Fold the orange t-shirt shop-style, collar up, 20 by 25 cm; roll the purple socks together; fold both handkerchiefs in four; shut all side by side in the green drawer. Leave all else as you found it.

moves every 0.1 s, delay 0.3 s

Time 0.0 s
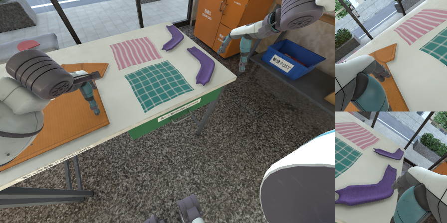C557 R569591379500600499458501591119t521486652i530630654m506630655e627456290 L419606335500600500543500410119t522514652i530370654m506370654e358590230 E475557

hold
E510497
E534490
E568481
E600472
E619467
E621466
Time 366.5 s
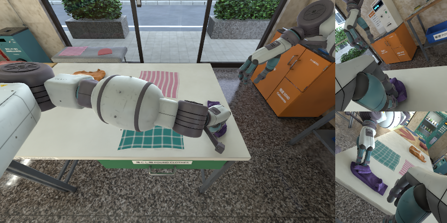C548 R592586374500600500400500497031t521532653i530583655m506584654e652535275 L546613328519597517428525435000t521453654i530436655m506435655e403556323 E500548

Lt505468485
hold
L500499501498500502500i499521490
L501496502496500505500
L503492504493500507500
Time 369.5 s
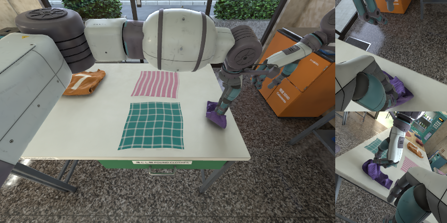C548 R605587365500600500400500506031t521532653i530583655m506584654e660535260 L552599341477590464451457424000t519449653i530440654m506437655e437530331 E500548

R504500473499507500500 L503504515490492505500
R503500474499508501500 L503506516490492505500
R503500474500508501500 L503507516491492505500
R503501473500507500500 L502509517491491504500
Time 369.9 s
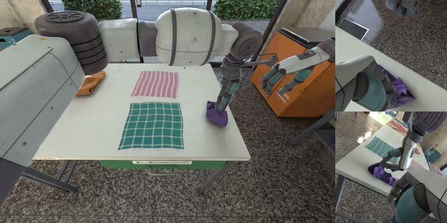C548 R610587355500600501401500516031t521532653i530583655m506584654e665536247 L554599347476582448464443426000t519449653i530440654m506437655e445532332 E500548

R502500473500507500500 L502510516491491503500
R501500475500507501500 L501512516491492503500
R502500478500506501500 L501511515493493502500
R502500482499505500500 L501511512495494502500e512507498
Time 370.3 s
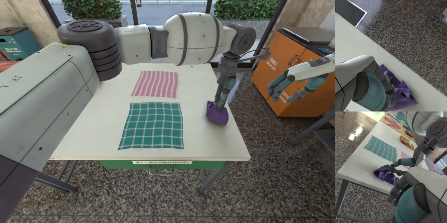C548 R611587343500600500404500527031t521532653i530583655m506584654e668536233 L555602353479572434477430432000t519449653i530440654m506437655e453536331 E500548

R501500487499504500500 L501510509497496501500e510504499
R500500493 L500506505
hold
L500500500500500500500
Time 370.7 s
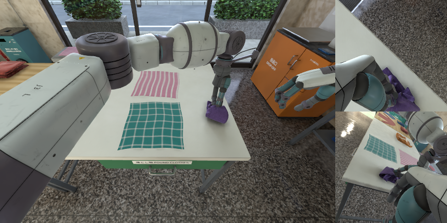C548 R612587333500600500407500536031t521532653i530583655m506584654e670536221 L556606359484563424487422439000t519448653i530440654m506437655e459542331 E500548

L500500500
hold
hold
hold
